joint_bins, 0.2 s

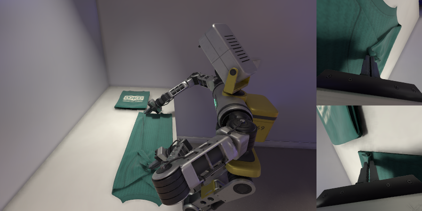R joints 70 62 -97 102 -148 35 -29, 551 -286 27, 71 12 -70, -69 -12 -72, 5. L joints 82 47 -125 138 12 -88 29, 377 192 32, 70 12 -71, 70 12 71, 2. Torso joints 387. Base. Camera 245 683 685, 18 -85 -50, -97 -22 2

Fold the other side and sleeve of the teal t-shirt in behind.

129 127 128 127 130 128 127 37 130 130 128 128 129 131 125 35 128 128 128 128
